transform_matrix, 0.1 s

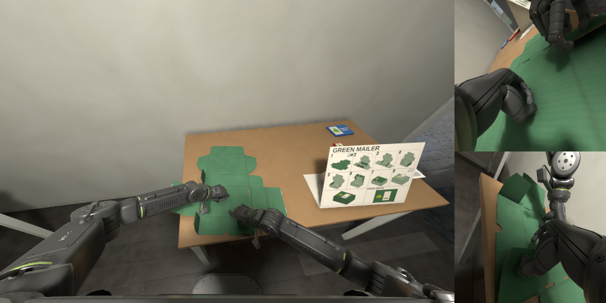R 361 -45 20, 8 12 -99, 57 81 14, 20, tips 15 17 90, 14 63 92, 5 37 62, -8 33 56, -18 33 50. L 466 23 -2, 6 -13 -99, -42 90 -14, 0, tips 15 -34 88, 16 -42 90, 5 -38 53, -9 -36 47, -18 -35 43. Base. Head 0 47. Camera 129 1 711, 68 0 -73, 0 -100 0
right matrix: -0.818 0.570 0.078 0.361 0.575 0.810 0.116 -0.045 0.003 0.139 -0.990 0.020; gripper: 0.020; thumb: 0.015 0.017 0.090; index: 0.014 0.063 0.092; middle: 0.005 0.037 0.062; ring: -0.008 0.033 0.056; little: -0.018 0.033 0.050
left matrix: -0.907 -0.417 0.062 0.466 -0.422 0.898 -0.126 0.023 -0.003 -0.141 -0.990 -0.002; gripper: 0.000; thumb: 0.015 -0.034 0.088; index: 0.016 -0.042 0.090; middle: 0.005 -0.038 0.053; ring: -0.009 -0.036 0.047; little: -0.018 -0.035 0.043
base: 0.000 0.000 0.000
head: 0.001 0.820

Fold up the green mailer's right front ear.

right matrix: -0.818 0.569 0.076 0.363 0.575 0.810 0.116 -0.076 0.004 0.139 -0.990 0.048; gripper: 0.022; thumb: 0.013 0.015 0.091; index: 0.015 0.063 0.092; ring: -0.008 0.034 0.055
left matrix: -0.907 -0.418 0.061 0.464 -0.422 0.898 -0.127 0.024 -0.002 -0.141 -0.990 -0.011; thumb: 0.018 -0.051 0.077; index: 0.020 -0.026 0.077; ring: -0.009 -0.036 0.046
